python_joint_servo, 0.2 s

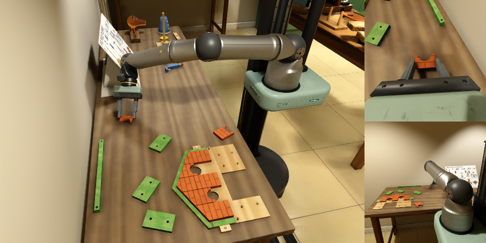R joints 75 77 -57 66 -81 -88 -123, 48 -688 29, 63 -19 -76, -29 -96 0, 52. Torso joints 463. Base. Camera 926 -637 690, -76 16 -63, 21 98 0
arm.servo_j([1.310, 1.339, -0.997, 1.149, -1.413, -1.531, -2.147])
arm.gripper.move(0.052)
torso.move(0.463)
base.move(0.000, 0.000, 0.000)

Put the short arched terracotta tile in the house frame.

arm.servo_j([1.282, 1.296, -1.010, 1.196, -1.425, -1.538, -2.136])
arm.gripper.move(0.042)
